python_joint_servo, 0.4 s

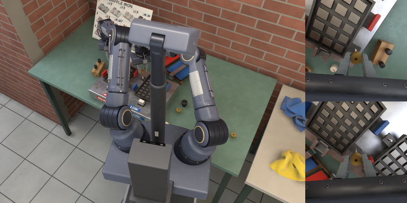R joints -30 75 32 52 -46 79 -148, 490 193 986, 0 0 -100, -50 87 1, 26. L joints -10 52 -54 70 24 65 151, 553 397 986, 0 0 -100, -12 99 0, 25. Torso joints 580. Base. Camera -560 -105 2096, 60 14 -79, 21 -98 -1
right.servo_j([-0.524, 1.301, 0.552, 0.901, -0.797, 1.370, -2.587])
right.gripper.move(0.026)
left.servo_j([-0.178, 0.903, -0.950, 1.221, 0.424, 1.129, 2.638])
left.gripper.move(0.025)
torso.move(0.580)
base.move(0.000, 0.000, 0.000)

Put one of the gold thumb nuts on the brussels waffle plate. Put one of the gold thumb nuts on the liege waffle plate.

right.servo_j([-0.527, 1.334, 0.540, 0.881, -0.811, 1.352, -2.598])
right.gripper.move(0.000)
left.servo_j([-0.157, 0.932, -0.935, 1.210, 0.438, 1.103, 2.636])
left.gripper.move(0.000)
